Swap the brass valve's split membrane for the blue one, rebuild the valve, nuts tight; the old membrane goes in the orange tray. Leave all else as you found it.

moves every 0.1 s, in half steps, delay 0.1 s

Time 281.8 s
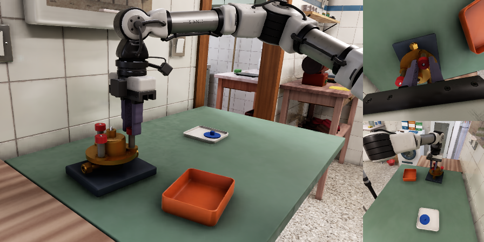C517 R476553402500600500571500429023e560488434

hold
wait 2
R500500500500454500500
R500500500500408500500
R500500500500382502500
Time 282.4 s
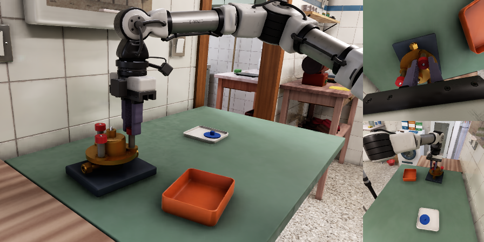C517 R476553402500600500583500444023e560490435

R500500500500380502500
R500500500500378502500
R500500500500380502500
R500500500500380502500
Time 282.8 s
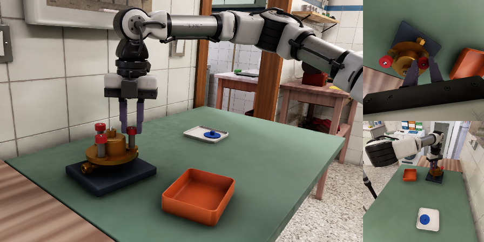C517 R476553402501600500597499524023e559495436

R500500500500380502500
R500500498498378502500
R500500498498380502500
R500500498498380502500
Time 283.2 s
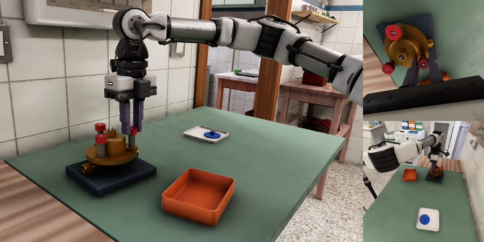C517 R476553402501600501548499588023e558500437

R500500500498380502500e500530508
R500500498498380502500
R500500498498380502500
R500500498498378500500
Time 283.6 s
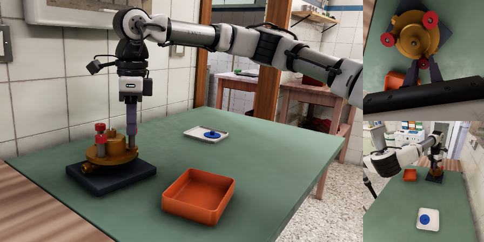C517 R476553402500600501468499595023e558504438

R500500498498378500500
R500500498498380500500
R500500498498380500500
R500500498498380500500
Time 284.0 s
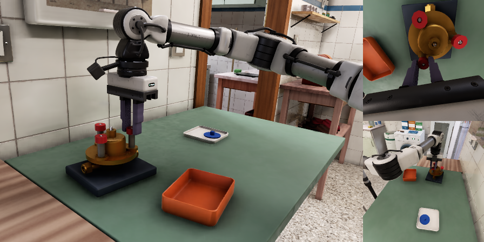C517 R476553402500600501408500539023e557507439

R500500498498380500500
R500500498498380500500
R500500498498378500500
R500500498498378500500
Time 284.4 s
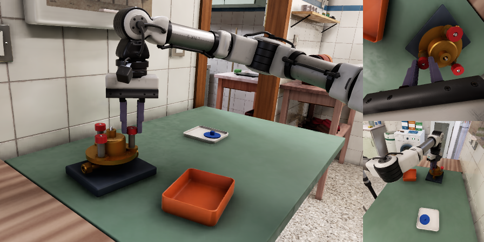C517 R476553402500600501409500458023e557510439

R500500498498380500500
R500500498498380500500
R500500498498384500500
R500500498500402500500
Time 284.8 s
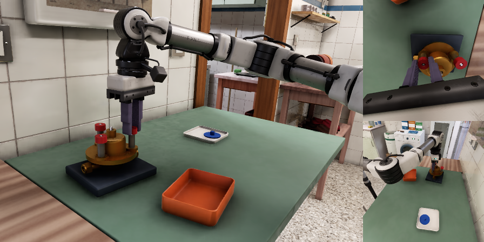C517 R476553402500600500470500405023e557512439

R500500498500426500512
R500500498498458500500
R500500498498482500500
hold
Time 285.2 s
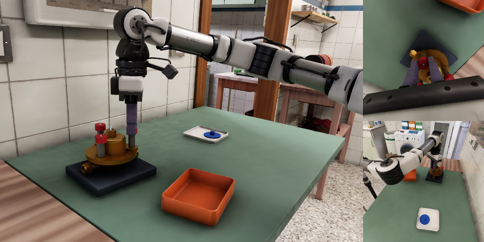C517 R476553402500600500514500401023e556512439

hold
hold
R500500502500510500500
R500500500500548500500
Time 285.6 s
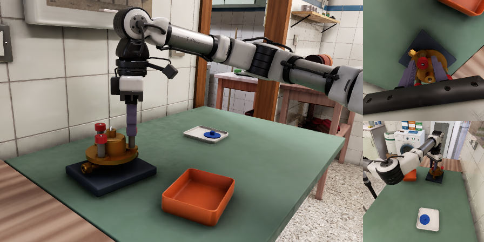C517 R476553402500600500514500401035e556512439

R500500500500590498500e496500498
R500500500500614498500
R500500500500620498500
R500500500500620500500
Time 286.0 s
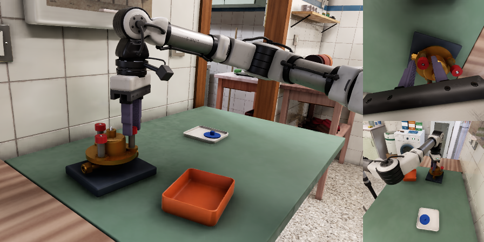C517 R476553402500600500455500411035e556511439

R500500500500620500500
R500500500500620500500
R500500500500620498500
R500500502500620498500
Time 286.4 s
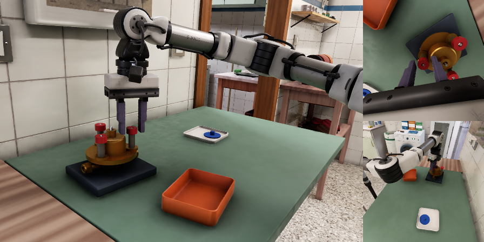C517 R476553402500600500404500473035e557509439

R500500500500620500500
R500500500500620500500
R500500500500620500500
R500500502500622498500e500490498
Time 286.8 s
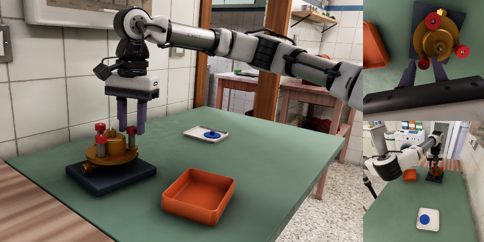C517 R476553402500600500415500553035e558506439

R500498500500620498500
R500500500500620498500
R500500500500620500500
R500500500500620500500
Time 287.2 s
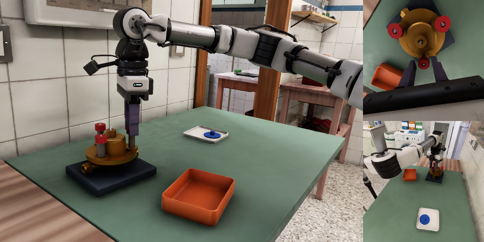C517 R476553402500600500483500599035e558503438

R500500500500620500500
R500500500500620498500
R500500500500620498500
R500500500500620498500
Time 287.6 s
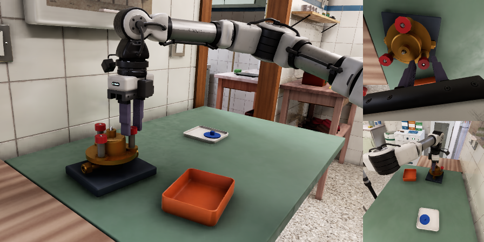C517 R476553402500600499561500579035e559498437

R500500500500622500500e500480494
R500498502500622500500
R500498502500620498500
R500500500500620498500
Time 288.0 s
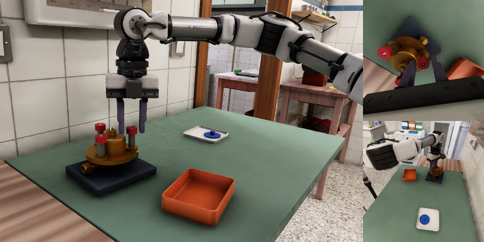C517 R476553402500600500600500507035e560494436

R500500500500616498500
R500500500500596500500
R500500500500570500465
R500500500500542500500
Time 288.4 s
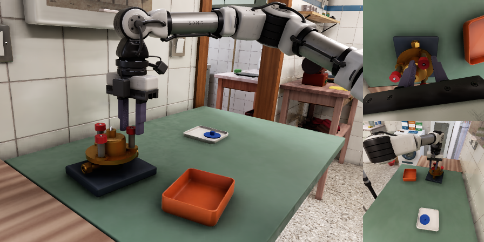C517 R476553402500600500579500439035e560489434

R500500500500522500500
hold
hold
hold
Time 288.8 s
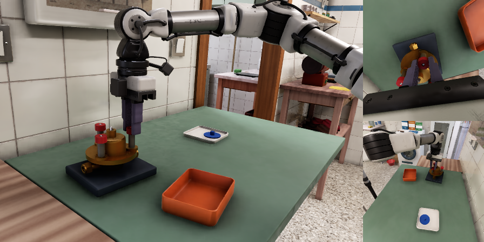C517 R476553402500600500569500428023e560488434

hold
hold
R500500500500454500500
R500498500500406500500
R500498500500382500500e495534512
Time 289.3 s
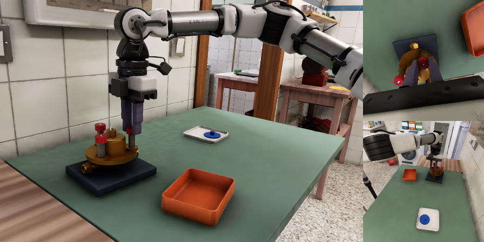C517 R476553402500600500588500452023e560490435

R500498500500380502500
R500498500500380502500
R500498500500380502500
R500496500500380502500
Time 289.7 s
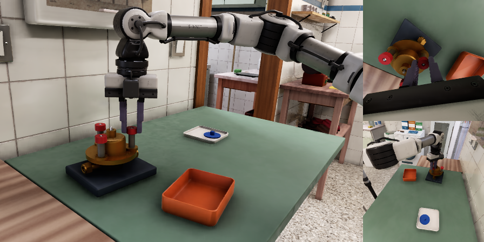C517 R476553402500600500595500532023e559496437

R500496498500380502500
R500496498500378502500
R500496498498378502500
R500496500498380502500
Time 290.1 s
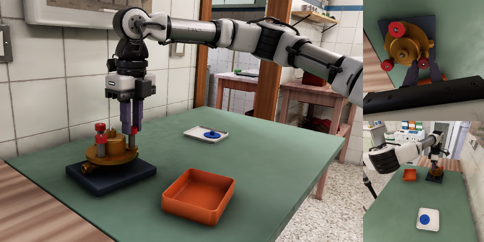C517 R476553402501600500539499592023e558500438

R500496500498380502500
R500494498498380502500
R500494498498380502500
R500494498498380502500
